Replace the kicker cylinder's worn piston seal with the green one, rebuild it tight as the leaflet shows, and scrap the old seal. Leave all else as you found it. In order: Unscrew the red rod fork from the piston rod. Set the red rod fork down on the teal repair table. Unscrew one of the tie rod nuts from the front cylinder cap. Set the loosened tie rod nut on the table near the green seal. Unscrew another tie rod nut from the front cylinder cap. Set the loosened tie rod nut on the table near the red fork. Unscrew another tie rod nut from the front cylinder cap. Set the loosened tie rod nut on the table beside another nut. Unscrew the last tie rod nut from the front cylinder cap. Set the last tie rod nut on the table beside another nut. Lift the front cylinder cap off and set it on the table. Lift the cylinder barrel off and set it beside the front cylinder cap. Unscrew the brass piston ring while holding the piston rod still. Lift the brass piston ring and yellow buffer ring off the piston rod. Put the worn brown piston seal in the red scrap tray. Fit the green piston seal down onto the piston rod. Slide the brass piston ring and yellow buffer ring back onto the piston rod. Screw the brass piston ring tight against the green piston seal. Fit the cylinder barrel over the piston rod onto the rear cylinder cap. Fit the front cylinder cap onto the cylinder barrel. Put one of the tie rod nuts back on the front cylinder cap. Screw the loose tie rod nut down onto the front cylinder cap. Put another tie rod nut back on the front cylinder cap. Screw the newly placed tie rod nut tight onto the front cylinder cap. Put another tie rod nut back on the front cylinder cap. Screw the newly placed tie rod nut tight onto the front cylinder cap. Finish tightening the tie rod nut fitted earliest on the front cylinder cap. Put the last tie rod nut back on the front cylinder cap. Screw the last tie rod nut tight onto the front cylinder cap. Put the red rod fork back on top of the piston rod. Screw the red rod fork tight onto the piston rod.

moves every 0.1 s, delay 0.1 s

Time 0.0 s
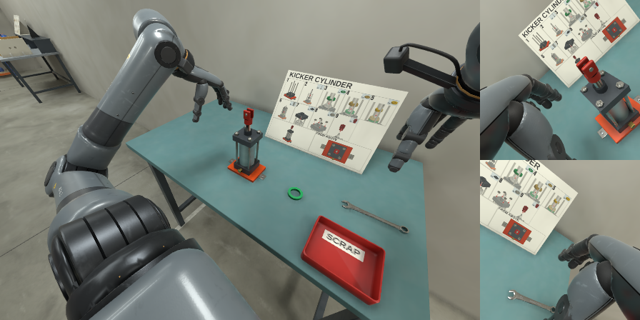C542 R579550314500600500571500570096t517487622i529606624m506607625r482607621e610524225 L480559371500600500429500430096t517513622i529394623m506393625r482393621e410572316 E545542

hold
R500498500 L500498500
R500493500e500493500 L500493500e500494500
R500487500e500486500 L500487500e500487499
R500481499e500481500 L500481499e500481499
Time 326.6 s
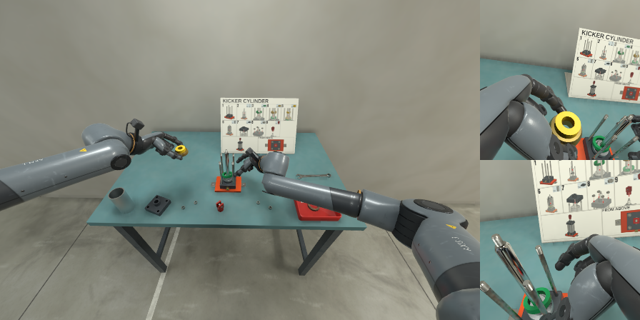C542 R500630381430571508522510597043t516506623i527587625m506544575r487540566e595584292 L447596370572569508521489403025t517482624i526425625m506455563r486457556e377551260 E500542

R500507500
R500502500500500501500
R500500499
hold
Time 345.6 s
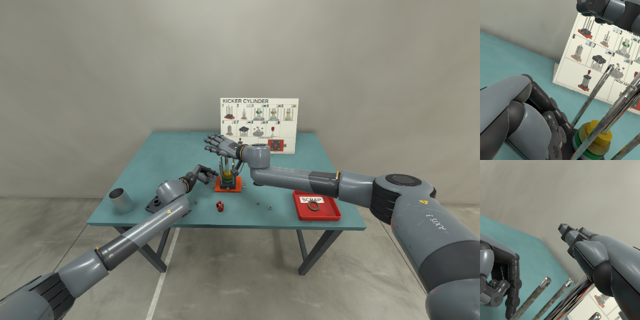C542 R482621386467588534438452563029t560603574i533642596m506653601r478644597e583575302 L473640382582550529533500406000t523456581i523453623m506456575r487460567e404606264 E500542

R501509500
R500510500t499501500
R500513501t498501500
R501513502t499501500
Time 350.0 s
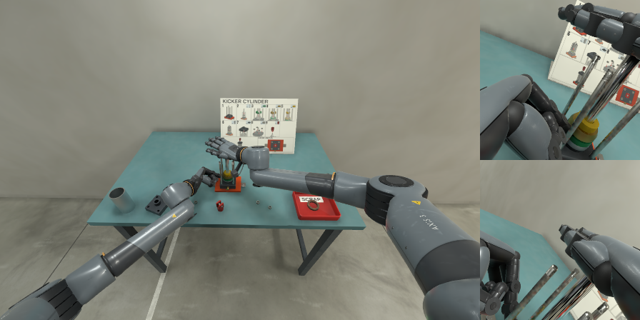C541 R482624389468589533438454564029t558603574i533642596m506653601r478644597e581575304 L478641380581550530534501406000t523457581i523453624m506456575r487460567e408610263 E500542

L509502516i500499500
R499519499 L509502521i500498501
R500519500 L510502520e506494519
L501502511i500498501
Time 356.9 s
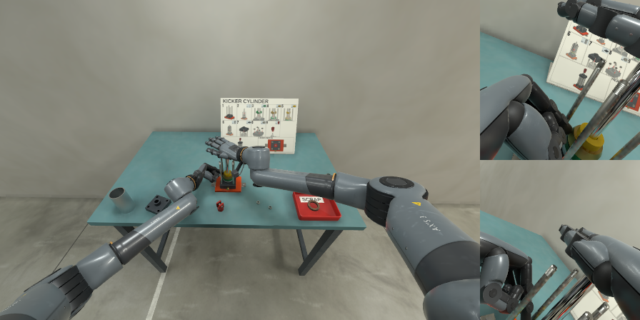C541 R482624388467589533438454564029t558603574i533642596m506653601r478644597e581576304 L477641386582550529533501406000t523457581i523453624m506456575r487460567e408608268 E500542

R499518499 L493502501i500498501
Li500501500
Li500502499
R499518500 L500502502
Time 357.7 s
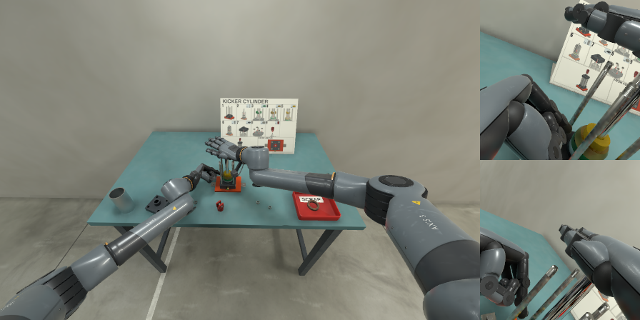C541 R482624388468589533438454564029t558603574i533642596m506653601r478644597e581575304 L475641386582550529533501406000t523457581i523453624m506456575r487460567e407607268 E500542

hold
hold
L501502491e495501492
L502502481
L508502485
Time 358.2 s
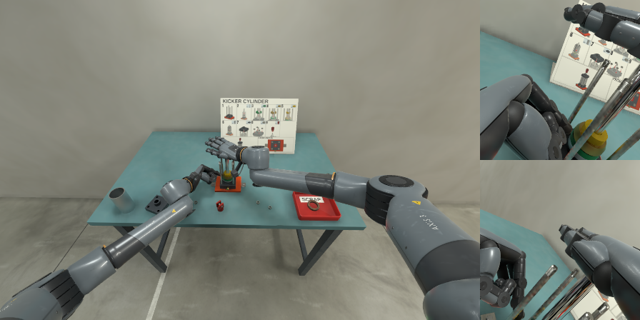C541 R482624388468589533438454564029t558603574i533642596m506653601r478644597e581575304 L476641381582550529533501406000t523457581i523453624m506456575r487460567e406608264 E500542

R499518499 L514501497
L511502508
L507503515i500499500
R500519500 L509503521i500498501
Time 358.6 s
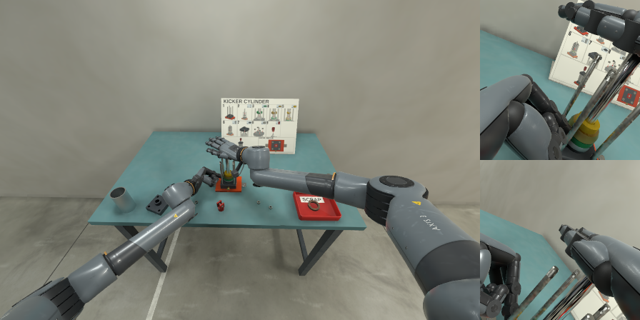C541 R483624389468589533438454564029t558603574i533642596m506653601r478644597e582576304 L478641382581550530534501406000t523457581i523455623m506456575r487460567e409609265 E500542

L510503521
L501503512i500498501
L491502502i500499500
L490502499
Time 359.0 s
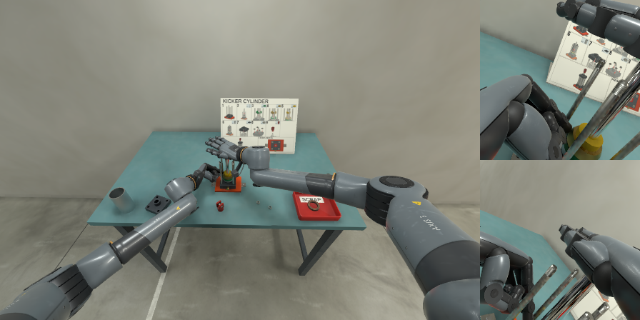C541 R482624388468589533438454564029t558603574i533642596m506653601r478644597e581575304 L477641386582550529533501406000t523456581i524452624m506456575r487460567e408607269 E500542

R499518499 L493502500i500501500
Li500499500
Li500501500
R499518500 L500502501
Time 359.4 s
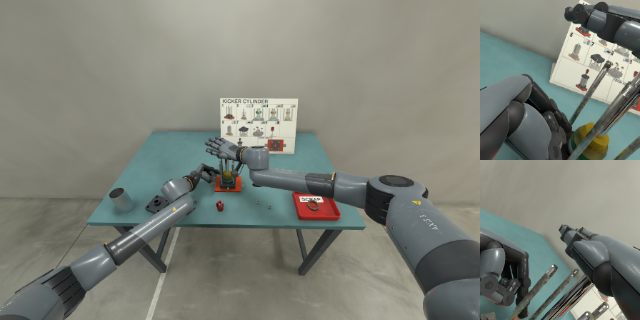C541 R482624388468589533438454564029t558603574i533642596m506653601r478644597e581575304 L475641386582550529533501406000t523456581i524453624m506456575r487460567e407607268 E500542

L500503492499500500500
L502504483
L509503487
L515502498
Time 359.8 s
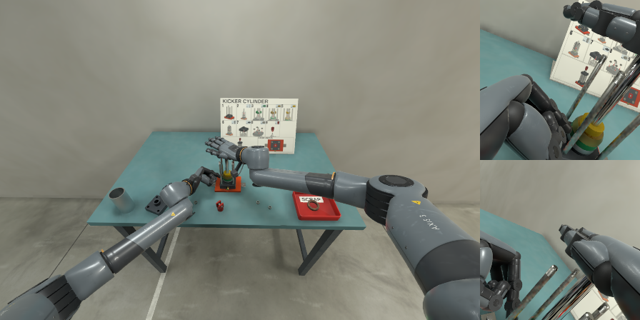C541 R482624389468589533438454564029t558603574i533642596m506653601r478644597e581575304 L477642380582550529533500406000t523456581i523453624m506456575r487460567e407609264 E500542

L512502509
L509502515
L509502520i500495502
R501519500 L510502521i501491504
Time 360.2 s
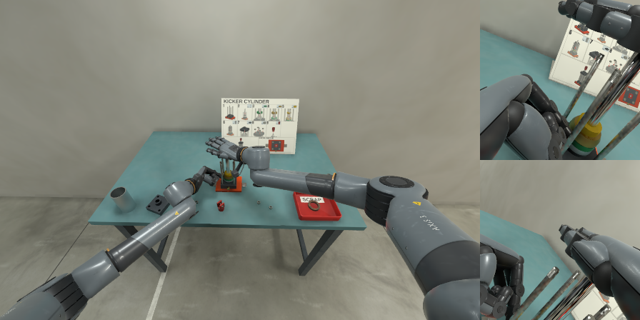C541 R483624389467589533438454564029t558603574i533642596m506653601r478644597e582576304 L478642384581550529534500406000t523457581i523462620m506456575r487460567e409609268 E500542

L504502514i501489505
L494503502
L491502488i500498501
R498518499 L494502480i500501500
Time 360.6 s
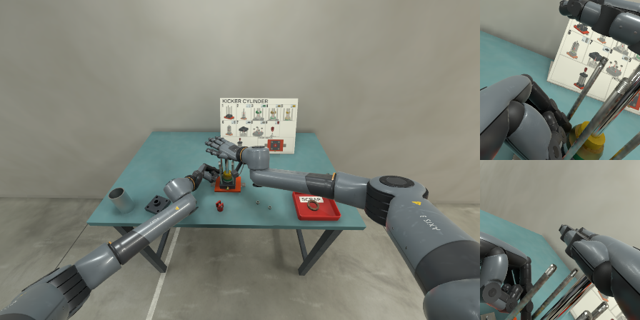C541 R482624388468589533438454564029t558603574i533642596m506653601r478644597e581575304 L476642384582550529533500406000t523456581i524450625m506456575r487460567e408608267 E500542

R499518500 L505502486i500502499
R499518501 L514502497i500503499
L511502508e507501507
L509502515i500499500e506497514
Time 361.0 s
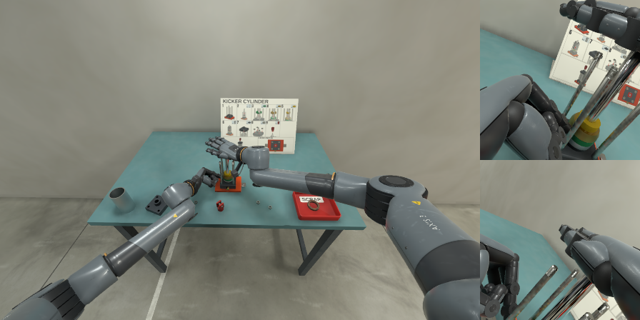C541 R482624389468589533438454564029t558603574i533642596m506653601r478644597e582576304 L478642381581550529534500406000t523457581i523455623m506456575r487460567e409610264 E500542

R500519499 L510502521i500497501e508496519
R500519500 L511502521e509496519
R501519501 L502502512i500498501
L492502500
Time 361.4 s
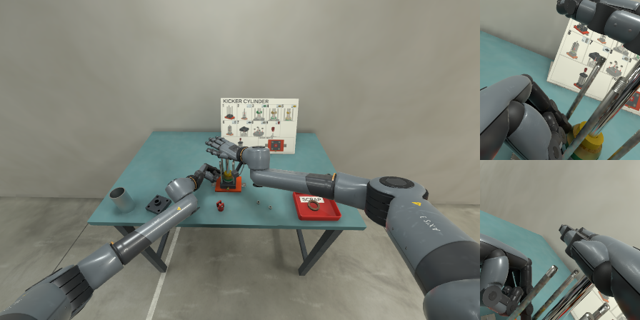C541 R482624388467589533438454564029t558603574i533642596m506653601r478644597e581576304 L478642387582550529533500406000t523457581i524452624m506456575r487460567e409608269 E500542

R499518499 L490502487i500499500
R499518499 L495502481i500501500
L507503487i500502499
R499518500 L514502498
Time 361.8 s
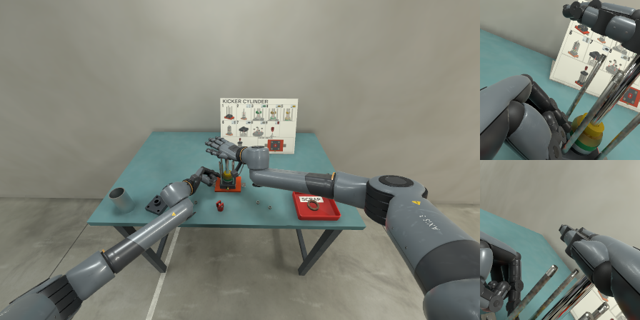C541 R482624389468589533438454564029t558603574i533642596m506653601r478644597e581575304 L477642380581550529534500406000t523456581i524452624m506456575r487460567e407610264 E500542

L512502508
R499518500 L510502515i500499501
L510501520i500498502
L508501521i501493504
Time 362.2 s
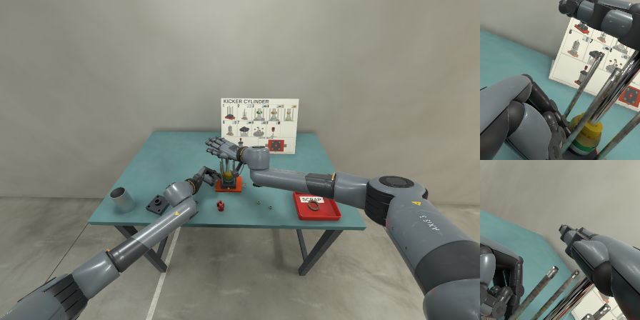C541 R483624389468589533438454564029t558603574i533642596m506653601r478644597e582576304 L478642384581551529534500406000t523457581i523465618m506456575r487460567e409609267 E500542

R500519500 L503500515
L496502505i501492503
L492502500
R499518499 L493502501
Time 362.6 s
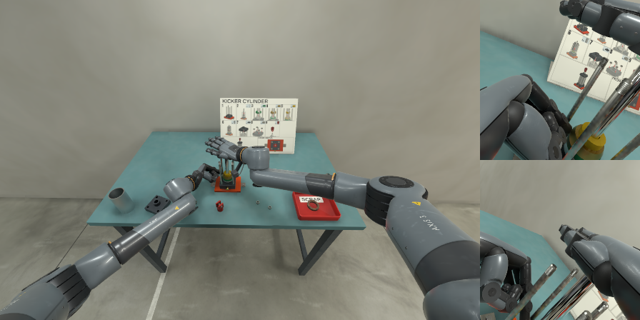C541 R482624388468589533438454564029t558603574i533642596m506653601r478644597e581576304 L476642386582550529533500406000t523456581i524451625m506456575r487460567e408608269 E500542

Li500501500
R499518501 L499503503i500503499
R499518500 L499503501
L499502491
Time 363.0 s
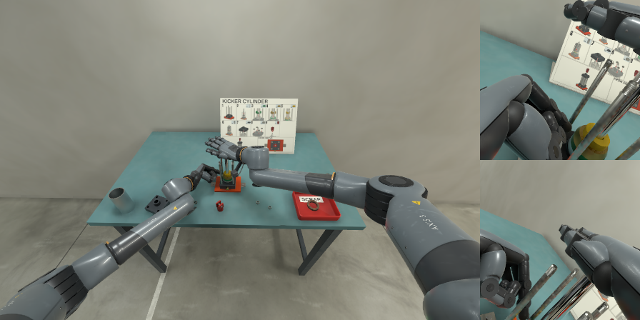C541 R482624388468589533438454564029t558603574i533642596m506653601r478644597e581575304 L475642386582550529533500406000t523456581i524452624m506456575r487460567e407607268 E500542

L501502482
L507502487
L513502497
L516502503e510505503
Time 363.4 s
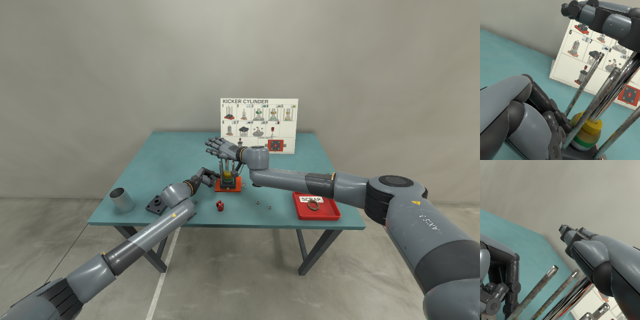C541 R482624389468589533438454564029t558603574i533642596m506653601r478644597e581576304 L477642381581550529534500406000t523456581i523453624m506456575r487460567e408610264 E500542

R499518500 L518502505e510504505
L518502507e510503508
R501519500 L519502510e510501511
R503519501 L519502513e510500513
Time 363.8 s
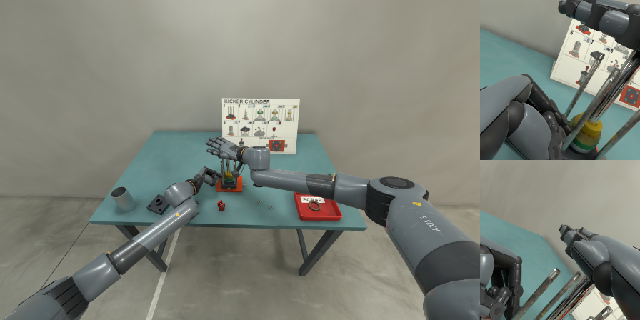C541 R483624389467589533438454564029t558603574i533642596m506653601r478644597e583576304 L479642383581551530535500406000t523457581i523458622m506456575r487460567e410610266 E500542

L520502513e511500513
R501519500 L520501513i501493503
L520501513
L520501513i501488506
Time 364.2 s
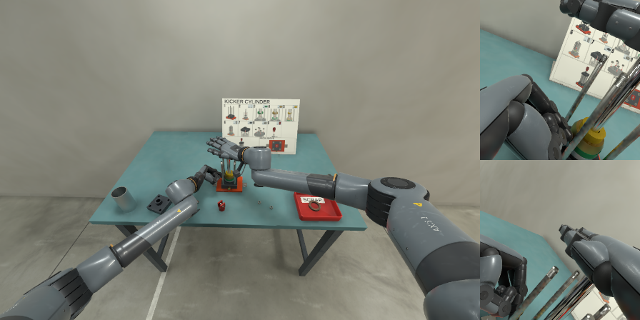C541 R484624389467589533438454564029t558603574i533642596m506653601r478644597e583576304 L479642386581551529534500406000t523458581i522467616m506456575r487460567e411609269 E500542

L519500512i501484508
L519500511i502481510
L519500510i502481509
Li501485504
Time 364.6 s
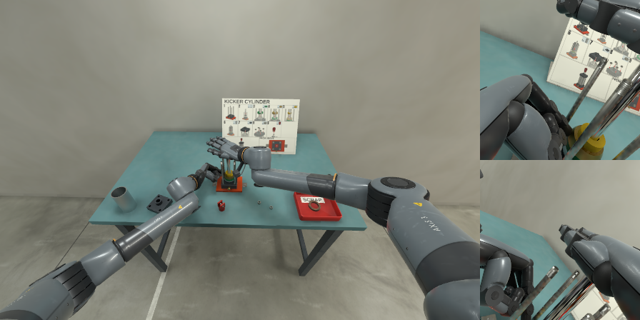C541 R483624389467589533438454564029t558603574i533642596m506653601r478644597e583576304 L480642388582550529533500406000t523457581i523456622m506456575r487460567e412608272 E500542

R500519500 L512502504i501484504
R499519501 L512502504i501486504
Li501484505
R501519502 L512503506i501486505
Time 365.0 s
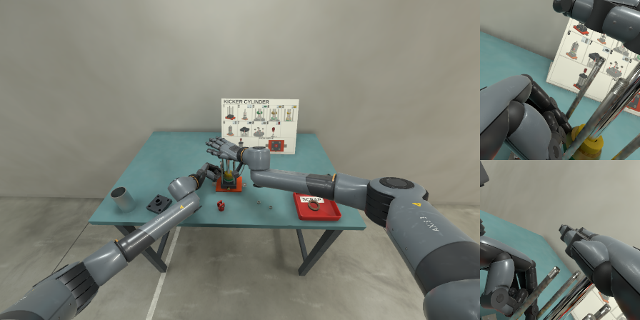C541 R483624389468589533438454563029t558603574i533642596m506653601r478644597e582576305 L480642389581550530534500406000t523456581i523455622m506456575r487460567e413609271 E500542

Li501485505
L510502506i501488504
L506502504i501490503
L500503502
L494503500i501491503
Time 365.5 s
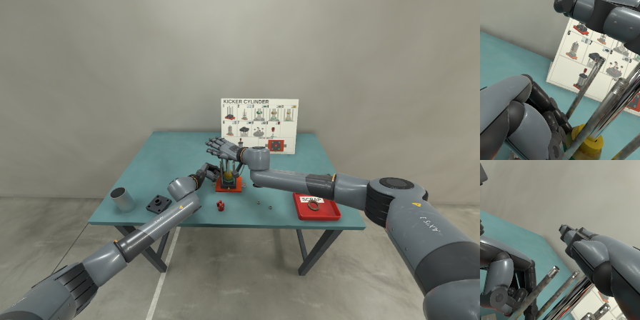C541 R482624389467589533438454563029t558603574i533642596m506653601r478644597e582576304 L479642388582550529534500406000t523456581i523453623m506456575r487460567e411609270 E500542

R499519501 L489503497i501493503
L491502489i500497501
R498518500 L495502483i500501500
L505502487i500504499
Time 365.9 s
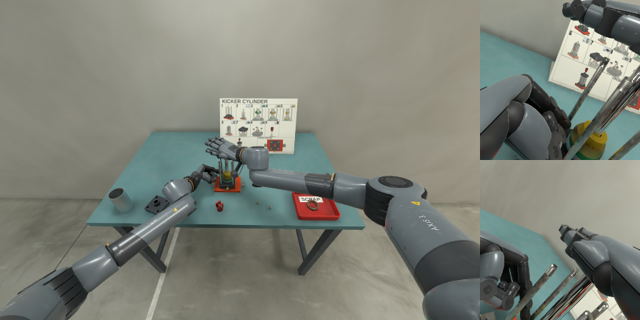C541 R482624388468589533438454564029t558603574i533642596m506653601r478644597e581575304 L476642383582550529533500406000t523456581i524447625m506456575r487460567e407609264 E500542

R499518499 L512501497500499500500
L515502503i500504499
L519502504i500505498
R500518499 L520502507i500504499
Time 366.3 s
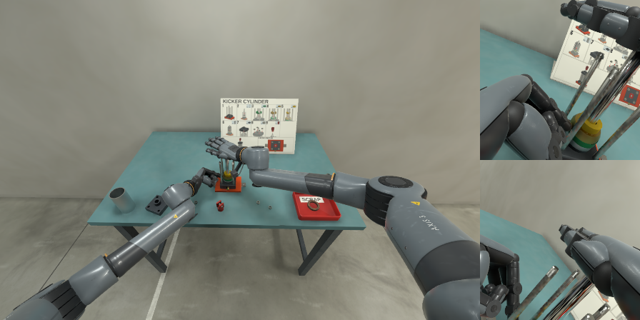C541 R482624389468589533438454564029t558603574i533642596m506653601r478644597e582576304 L478642381581551531535500406000t523456581i524450625m506456575r487460567e410612263 E500542

R501519500 L519502510i500504499
R503519501 L520502512500503500500i500503499
L520501513
R502519500 L521501513i500498501
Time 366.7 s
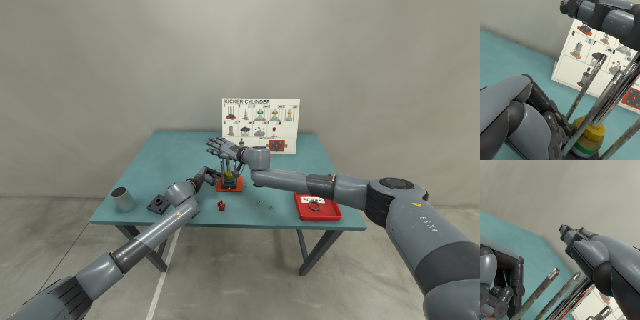C541 R483624389467588533438453564029t558603574i533642596m506653601r478644597e583576304 L479642384581551530535500406000t523457581i523458622m506456575r487460567e412610267 E500542

L521501513i500497501
L521501511500502499500i501493503
L520501510
L520500509i501487506
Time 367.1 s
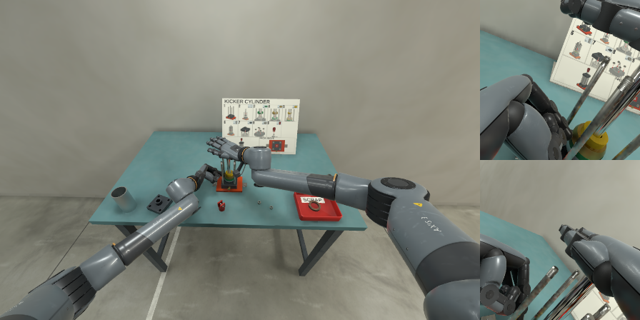C541 R484624389467589533438454564029t558603574i533642596m506653601r478644597e583576304 L479642387581551529534500406000t523458581i523464618m506456575r487460567e412609270 E500542

L519500508i501486506
L519500507i501485507
Li501485506
R500519499 L513501502i501487505
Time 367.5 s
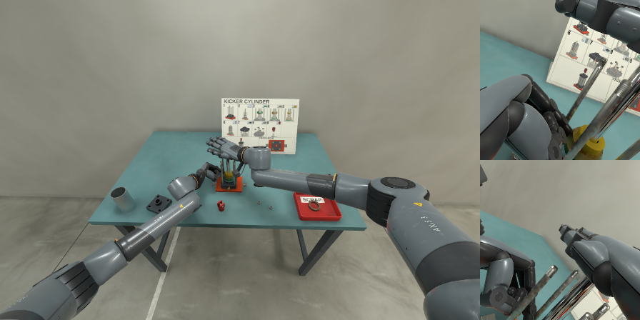C541 R483624389467589533438454564029t558603574i533642596m506653601r478644597e583576304 L480642389581550529534500406000t523456581i523459621m506456575r487460567e412609271 E500542

R499518499 Li501486505
L513502503i501487504
L513502504i501486504
R499519500 L512502504i501485505
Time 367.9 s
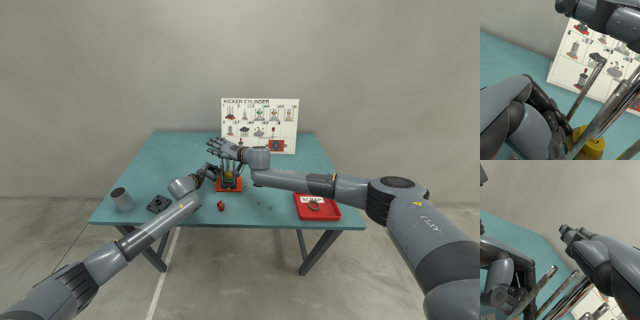C541 R483624389468589533438454564029t558603574i533642596m506653601r478644597e583576304 L480642388581550529534500406000t523456581i523457621m506456575r487460567e413609271 E500542

L507502502i501483506
L501502501i501490504
L495502500i501488504
R499519500 L490502497i501491503
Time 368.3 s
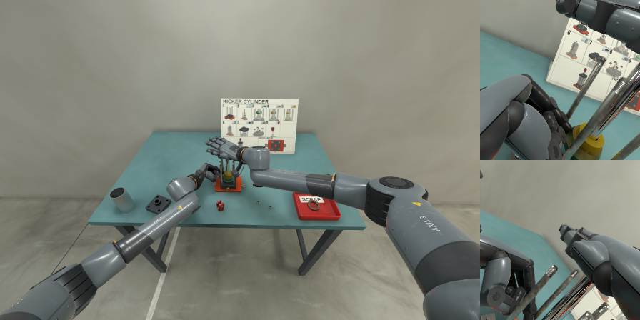C541 R482624389467589533438454564029t558603574i533642596m506653601r478644597e581576304 L478642387582550529533500406000t523456581i524452623m506456575r487460567e410608270 E500542

L491502488i500499501
R498518500 L495502482499499500500i500503499
L505502488i499507499e499506488
R499518499 L513502497e505505498
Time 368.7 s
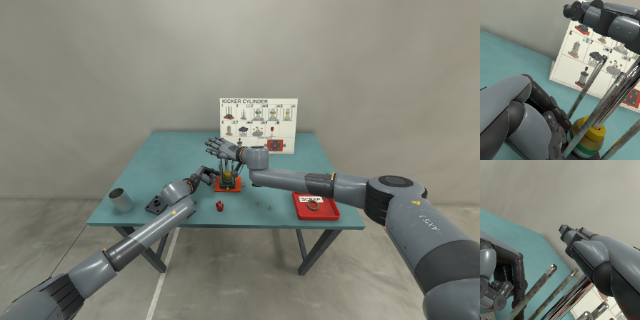C541 R482624389468589533438455564029t558603574i533642596m506653601r478644597e581576304 L476642381581550529534500406000t523456581i524450624m506456575r487460567e408610263 E500542

L515502503i500501500
L518502504i500502500
R500518499 L519502507
L518502510i500499500
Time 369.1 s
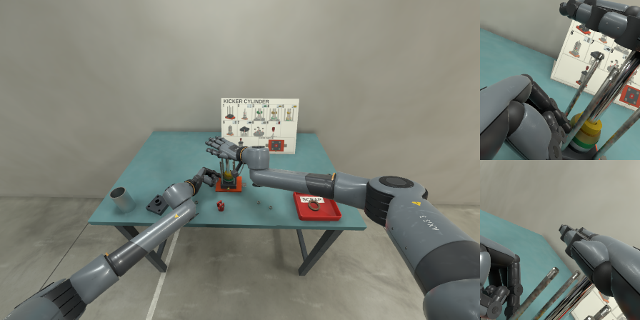C541 R483624389468589533438454564029t558603574i533642596m506653601r478644597e583576304 L479642381581551530535500406000t523456581i523454623m506456575r487460567e410611264 E500542

R502519501 L519502512i500498501
R502519501 L520502513500503500500
R502519500 L520501512i501492504
L520501512
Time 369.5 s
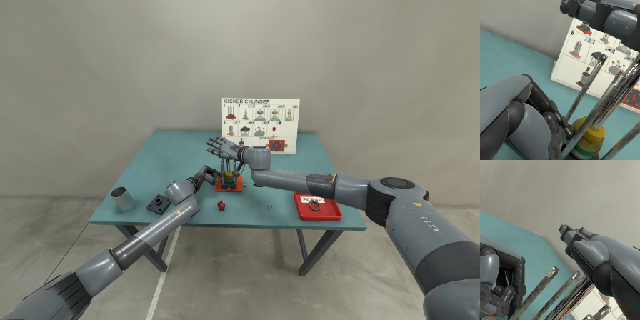C541 R484624389467589533438453564029t558603574i533642596m506653601r478644597e583576304 L479642385581551529534500406000t523458581i523464619m506456575r487460567e411609268 E500542

L520501513
L520501513t501498499i501486507
L519500513i501483508
L518500512i502475511
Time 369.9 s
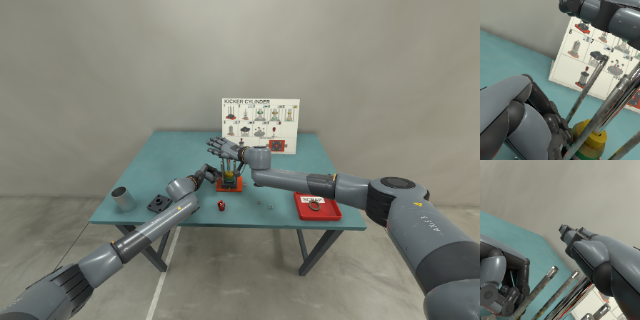C541 R484624389467589533438454564029t558603574i533642596m506653601r478644597e583576305 L479642387581551528533500405000t523459581i522469615m506456575r487460567e411608271 E500542

Lt500499500i502478510
Li502474510
Lt500498499i501486503
R499518500 L511503504i501485504
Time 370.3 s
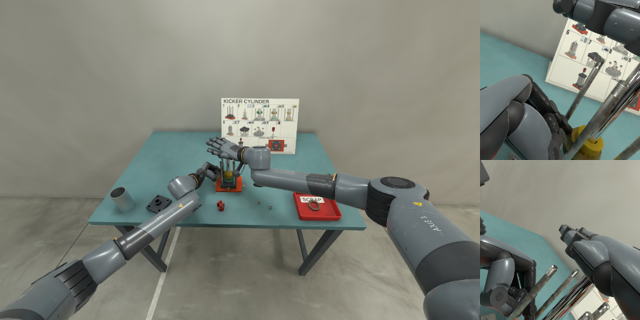C541 R483624389467589533438454564029t558603574i533642596m506653601r478644597e582576304 L480641388581551529533500406000t523458581i523455623m506456575r487460567e412608271 E500542

Li501485504
L511503506500500500500i501485504
R500519501
hold
